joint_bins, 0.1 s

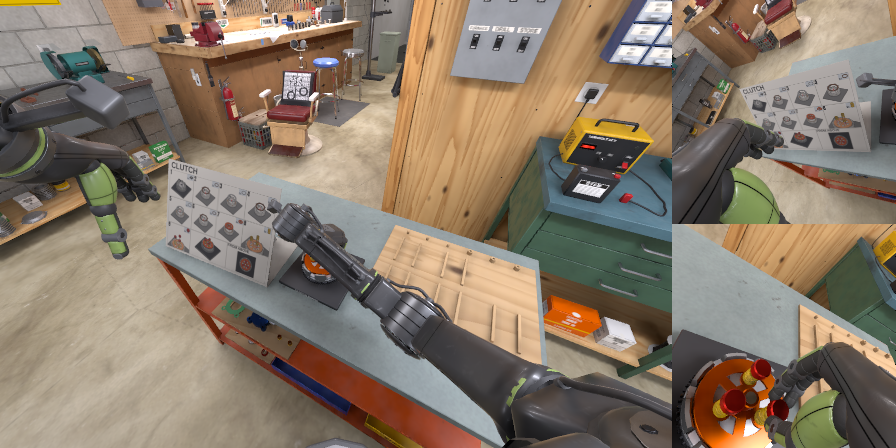R joints 46 -2 -40 74 -12 -112 85, 565 -96 116, 0 0 -100, 52 -85 0, 14, tips 17 33 124, 25 60 126, 6 63 125, -10 43 56, -22 42 51. L joints 103 53 -66 122 81 -102 65, 424 194 426, 0 -1 -100, -100 0 0, 96, tips 15 12 123, 21 -106 124, 4 -106 125, -13 -107 122, -28 -104 102. Torso joints 461. Base. Camera 106 -16 657, 72 -17 -67, -22 -97 0

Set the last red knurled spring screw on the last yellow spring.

126 132 126 136 131 133 119 0 128 122 130 129 132 129 128 131 129 128 128 128 128 128 128 128 128 128 128 128 128 128 255 128 128 128 128 128 128 128 128 128 128 128 128 128 128 128 128 128 128 128
